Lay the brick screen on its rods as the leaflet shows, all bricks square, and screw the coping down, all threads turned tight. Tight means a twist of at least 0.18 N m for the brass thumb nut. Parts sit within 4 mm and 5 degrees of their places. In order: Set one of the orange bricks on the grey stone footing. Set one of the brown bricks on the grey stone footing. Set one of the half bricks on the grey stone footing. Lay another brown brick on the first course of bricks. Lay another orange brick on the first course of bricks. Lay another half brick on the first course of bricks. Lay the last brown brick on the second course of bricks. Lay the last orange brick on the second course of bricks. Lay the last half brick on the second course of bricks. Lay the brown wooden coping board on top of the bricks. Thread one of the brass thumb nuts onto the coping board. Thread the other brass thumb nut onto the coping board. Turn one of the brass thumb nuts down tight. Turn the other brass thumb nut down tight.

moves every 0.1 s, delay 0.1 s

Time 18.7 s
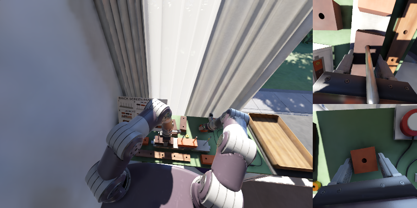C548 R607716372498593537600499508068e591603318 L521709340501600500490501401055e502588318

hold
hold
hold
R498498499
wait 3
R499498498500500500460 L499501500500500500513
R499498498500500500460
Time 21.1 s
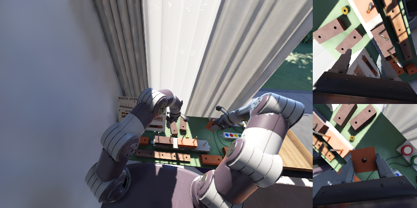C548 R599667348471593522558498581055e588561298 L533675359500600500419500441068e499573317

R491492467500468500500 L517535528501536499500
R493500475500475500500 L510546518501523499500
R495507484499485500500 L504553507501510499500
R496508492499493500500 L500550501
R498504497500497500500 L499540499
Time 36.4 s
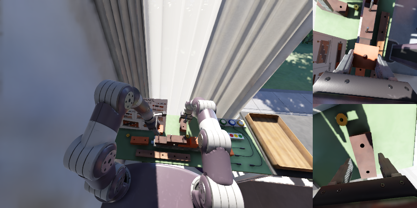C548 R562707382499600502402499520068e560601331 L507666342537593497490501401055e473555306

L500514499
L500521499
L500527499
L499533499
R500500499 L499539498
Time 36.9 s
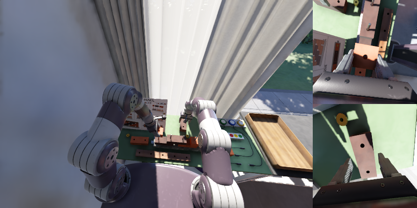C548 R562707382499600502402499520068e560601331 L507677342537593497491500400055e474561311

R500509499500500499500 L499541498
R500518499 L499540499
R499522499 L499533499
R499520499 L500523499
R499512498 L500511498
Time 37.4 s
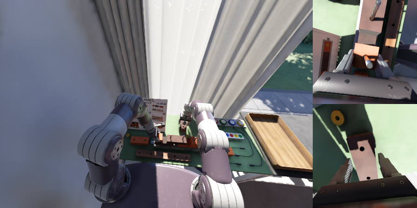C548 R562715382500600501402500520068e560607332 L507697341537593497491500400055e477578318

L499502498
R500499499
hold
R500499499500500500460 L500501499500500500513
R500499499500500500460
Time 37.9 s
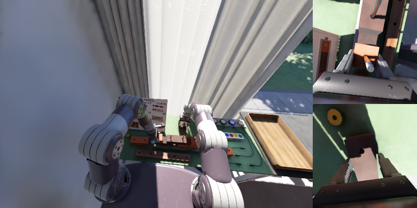C548 R562717382500600502402500520068e559610332 L507699342537593497491501400057e477580319

R500499499500500500460 L500500499
R500499499500500500490
R499497499500500500490 L500496499
R499486498500500500490 L499485499
R499472497500502500500 L499473499
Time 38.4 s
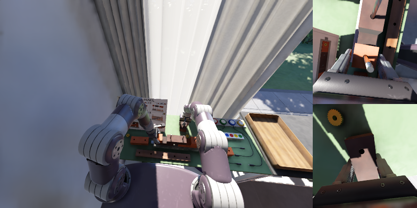C548 R562717381500600501402500520055e559609332 L507698341537593497491501400068e477580319

R499455493501506500500 L495468498500499501500
R498443487501511500500 L489473498500499503500
R498440478500519500500 L477489500501500507500
R497445470499527500500 L464507501501500511500
R496451464499533500500 L451520502501499515500
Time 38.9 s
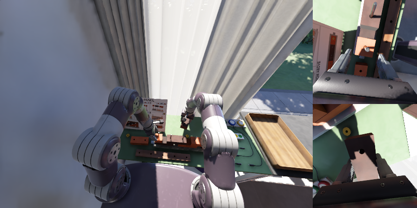C548 R561695376500600502407499536055e559586327 L502687342532595499492501400068e474569316

R496454461500536500500 L444526502501498518500
R496460460500536500500 L447526502501498517500
R496465461499535500500 L454525501501498515500
R496473460499536500500 L468526500501499510500
R497480459500538500500 L483527499501500506500
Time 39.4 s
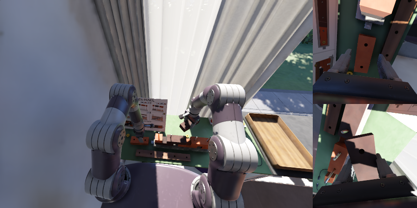C548 R560672354500600502453499588055e557561312 L474700344504600500494500400068e470573328

R497488460500535500500 L492519497
R497494465500531500500
R498501474499523500500 L500501498
R499507485500513500500
R499507493500506500500
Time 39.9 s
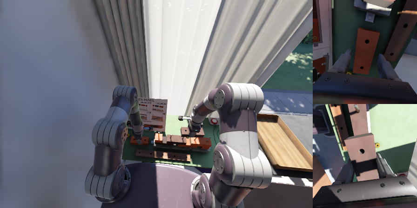C547 R559670337500600501506499600055e556552301 L471707344500600501494501400068e469580334

hold
hold
R500497498
hold
hold
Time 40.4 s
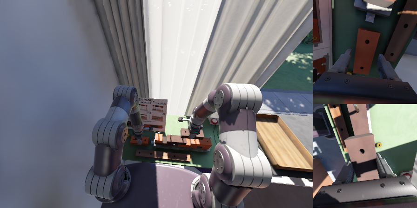C548 R559671336500600501509499600055e557553301 L471707344500600501494501400068e470580333

R500504500 L499500499
R500510500500501500500 L499501499
R500514499 L500506499
R500517498 L500511499
R500523499e502518519 L500514499
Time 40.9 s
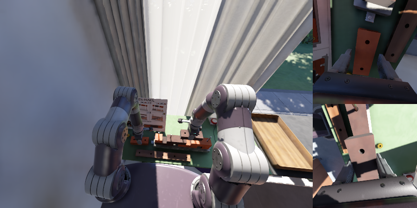C548 R559677336500600501510499600055e557556304 L471709344500600501494501400068e470581334

R500527499e502521522 L500516499
R500524499 L499515499
R499516499 L499513499
R499507498 L499507499
hold
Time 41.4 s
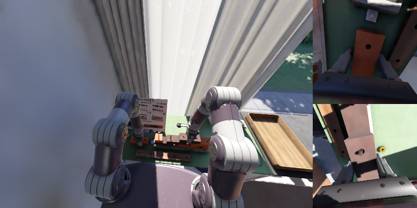C548 R559689336500600501510499600055e558565313 L471717344500600501494501400068e469590333

hold
hold
R500500500500500500513 L500499499500500500460
L500499499500500500460
L500499499500500500460
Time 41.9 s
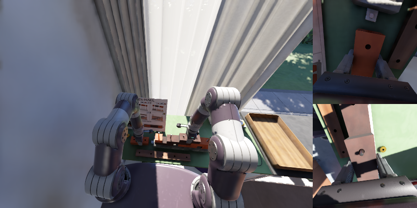C548 R559690336500600501510499600068e558566314 L471717344500600501494501400055e469590334

L500500499500500500490
R500497499 L500497499500500500490
R500484498 L500485499500500500490
R501471498 L500471500
R505469497 L501464499
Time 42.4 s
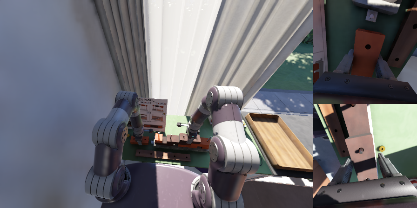C548 R559685336500600501510499600068e558564312 L471713344500600501494501400055e469588333

R509473496 L502464497
R511476497 L504466498
R514478497 L505466498
R530482494500499500500 L509457497
R548488490 L516445497
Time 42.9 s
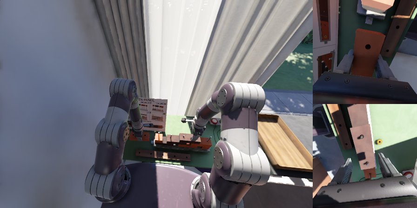C548 R565672335500600501509499600068e560554303 L473694344501600501494501400055e470570331

R560498487500498500500 L524439497
R564509487 L532440498500501500500
R562520488500498499500 L540448498
R558528489 L548458498500502500500
R556533490500499499500 L557472498
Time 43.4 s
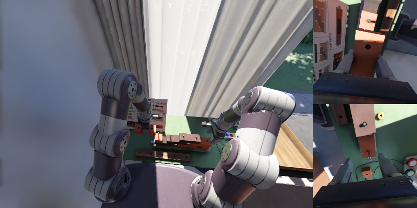C547 R593674331499600501506499600068e578556300 L487668343500600500494500400055e475549312

R555535489500499499500 L562484496500502499500
R555536489500498498500 L560494496
R554536489 L552501496501501499500
R552535489500499499500 L534510497501501499500
R548532490500499499500 L517516498
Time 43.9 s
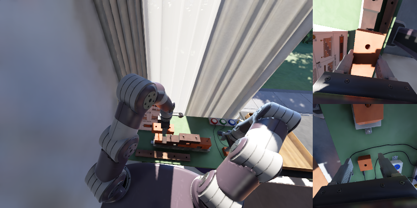C548 R622693326500600501504499600068e600574301 L516661340500600501491501400055e489550305

R534528492 L505512500
R520523495500499498500 L500503500
R508514497
R502505498
hold
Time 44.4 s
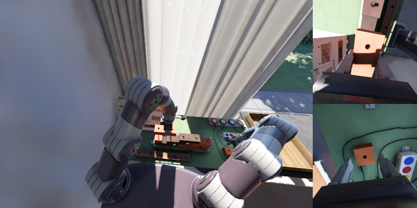C548 R639707323500600500502500600068e610590299 L521666340501600501490501400055e493553307

hold
hold
hold
R498499500
hold
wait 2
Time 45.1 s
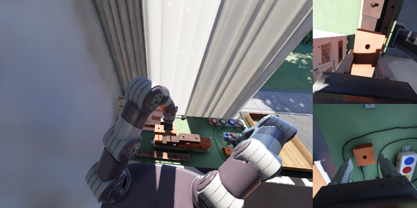C548 R639707323501600500502500600068e611590299 L521666340501600501490501400055e493553307

L499504500
L498511500500501499500
L498514499
L498514498500500500500
L499514499
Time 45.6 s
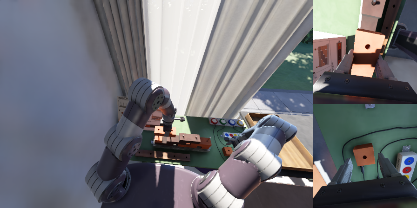C548 R639707323501600500502500600068e611590299 L521672340502600501490501401055e494556309

R499500499 L499517499
R499508499501500500500 L499524498
R499518499 L499530499
R499522499 L499527500
R499520499 L498519499
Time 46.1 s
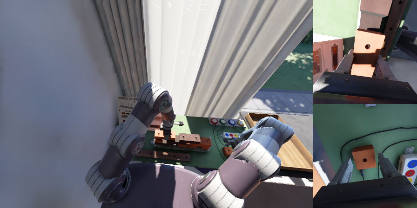C548 R639712323500600501502499600068e611593300 L521686340501600501490501401055e499565315

R499511499 L498509499
L498501498
hold
hold
R499499500500500500460 L499501499500500500513
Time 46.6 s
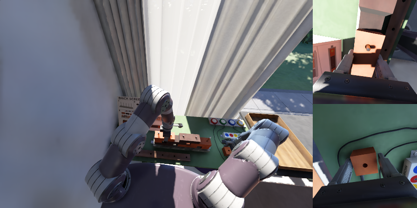C548 R639717323501600501502499600068e612599300 L521689340501600501490501401055e501569317

R499499499500500500460
R499498499500500500460
R499498499500500500490
R499496499500500500490 L499497499
R498484499500500500490 L499485499
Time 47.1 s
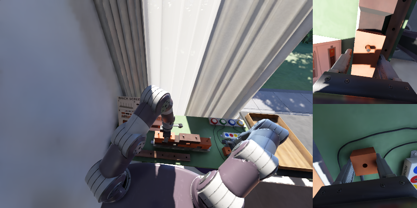C548 R639717323500600501502499600055e612599300 L521690340501600501490501401068e501569317

R496468500 L499472499
R490452502 L498464497
R481442503500501500500 L496465491
R472440506 L493474478
R465443508500502500500 L490486464500500501497
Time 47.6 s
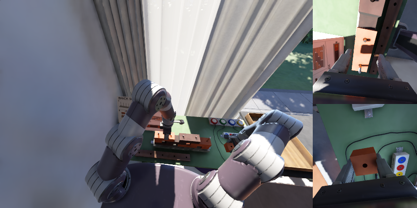C548 R633696324501600501503499600055e607582299 L520675338502600501490501401068e496559311

R461446509 L488496455
R460447509500501501500 L488504453
R458450510500502501500 L490517464
R455456511 L494531478
R452472512499502501500 L497545490
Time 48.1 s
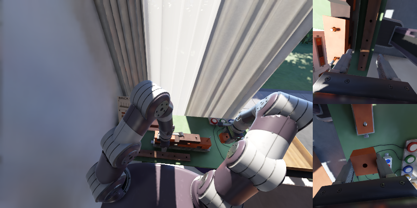C547 R613668329501600502506498600055e588558296 L515678318500600501490501401065e498553302

R452488512499502501500 L499554497
R464501509 L499558500
R478508504500501501500 L499556500
R490506500 L499544499
R496501499 L499530499
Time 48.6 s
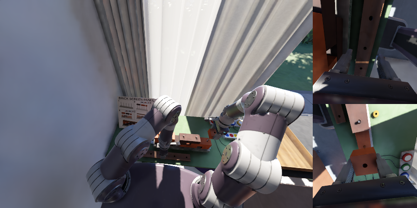C548 R595666333500600501509499600055e576552296 L515707316500600500490500401065e511577312

L499515499
L499505499
hold
hold
R500505499
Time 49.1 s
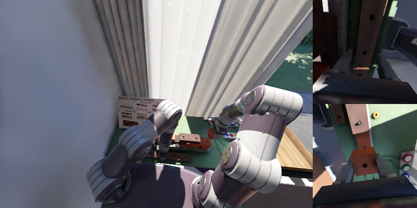C548 R594666333500600501509499600055e576553297 L515713316500600501490501401065e514586315

R499513499
R499520499
R499524500 L499500500
R498532499 L499507500
R498536499 L499514499
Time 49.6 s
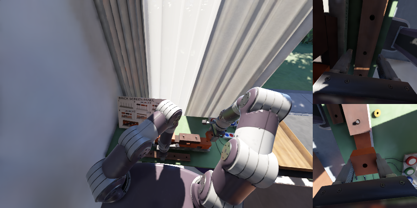C548 R595677334500600501509499600055e578558301 L515713316501600501490501401065e514586315

R499532498 L499516499
R499522499 L499515499
R498510499 L499509499
R498502499
hold
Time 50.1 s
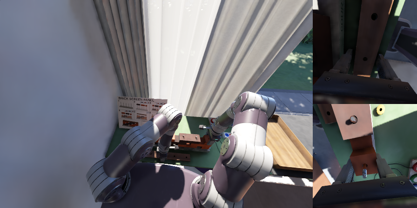C548 R594690333500600501509499600055e582568308 L515720316500600501490501401065e515593316

R499499499
R499500499501500500513 L499500499500499499460
L499500499500499499460
L499499499500500500460
L499499500500501500490
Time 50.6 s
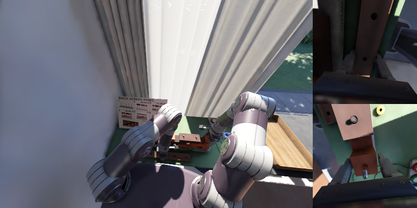C548 R594690333500600501509499600068e582568308 L515721316501600501491501400050e515593317

R499496499 L499497500500500500490
R499486499 L499486499500500500490
R500472500500502500497 L500472499
R501457500500507500500 L500458499
R502448501499514500494 L500447500
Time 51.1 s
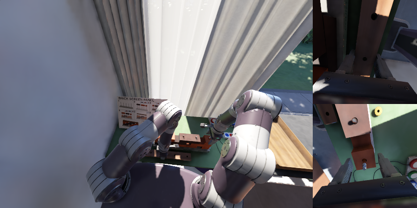C548 R595682333500600502512498599065e580564305 L515713316501600501490501401050e514587315

R505450503499526500500 L503442502
R509457505500537500493 L508443505
R512468507500545500500 L517447509
R512477508499549501494 L526451514
R512483508499549501500 L534457520
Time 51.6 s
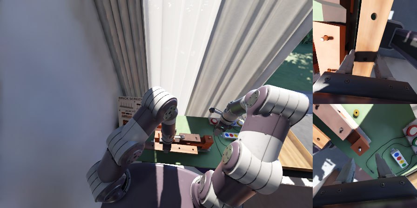C547 R599660337500600501567499575047e576551295 L521683319501600501490501401050e504561306

R511487507500546500497 L539464523
R508490505500537499500 L543470524
R505492503500526500500 L544475524
R502495501500514500500 L542485523
L537495520
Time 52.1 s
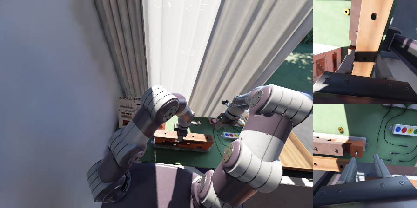C548 R604654340499600501599501516045e578551295 L543667332500600500490500401050e504558302

L525504514
L512509508
L503507502
hold
L499499499
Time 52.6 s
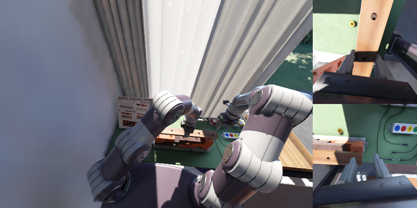C548 R604654340500600501599500515045e577551294 L552670337501600500490500401050e510566305

hold
L499500499
L499505499
L498511499
L498513500
